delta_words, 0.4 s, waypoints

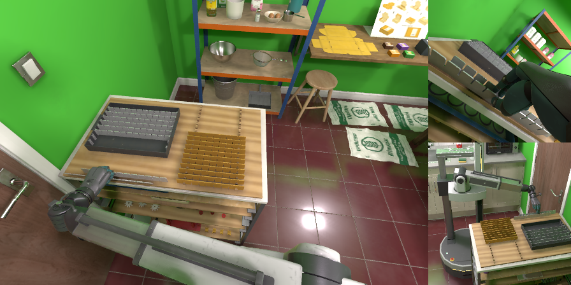R -424 741 377, 5 90 44, 10 -44 89, 7, tips 15 36 122, 24 59 122, 6 59 123, -8 31 78, -18 32 70. Base. Head 10 53. Camera 1669, 0 80 60, 100 0 0

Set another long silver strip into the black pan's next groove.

R down 2 away 1 tipnear 12 tipleft 1 open 1t500500500i500501500m500500500r500500500l500501501 B500500500
